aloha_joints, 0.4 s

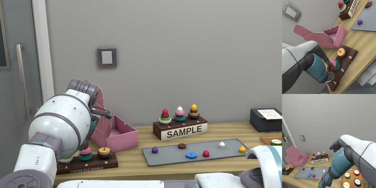R joints 93 33 -17 130 67 -81 69, 634 -30 310, 7 78 -62, 94 15 29, 119, tips 21 -14 152, 30 130 154, 6 130 155. L joints 123 101 -74 107 77 -65 -2, 593 711 114, 2 30 -95, -100 8 0, 17, tips 22 -32 153, 23 -83 155, 9 -55 86. Torso joints 276. Base. Camera -534 402 660, 95 9 -31, 8 -100 -2
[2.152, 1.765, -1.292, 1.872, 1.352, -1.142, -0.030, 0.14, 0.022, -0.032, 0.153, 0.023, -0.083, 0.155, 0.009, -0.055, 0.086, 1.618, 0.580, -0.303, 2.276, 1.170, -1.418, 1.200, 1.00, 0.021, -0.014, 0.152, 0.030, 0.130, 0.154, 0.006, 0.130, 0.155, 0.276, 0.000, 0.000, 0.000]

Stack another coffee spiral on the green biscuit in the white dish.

[2.126, 1.726, -1.283, 1.683, 1.417, -1.092, -0.211, 0.02, 0.023, -0.036, 0.152, 0.023, -0.078, 0.154, 0.009, -0.055, 0.086, 1.617, 0.580, -0.303, 2.277, 1.171, -1.417, 1.199, 1.00, 0.021, -0.014, 0.152, 0.030, 0.130, 0.154, 0.006, 0.130, 0.155, 0.276, 0.000, 0.000, 0.000]
